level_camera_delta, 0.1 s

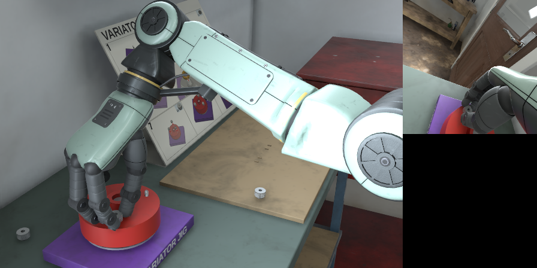R -121 386 553, 1 100 0, -71 1 -70, 11, tips 19 40 148, 31 69 150, 8 71 149, -13 48 78. Camera 1278, 0 43 90, 100 0 0

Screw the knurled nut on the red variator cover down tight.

R500500499500541501489t502513496i499495498m499495498r500500496
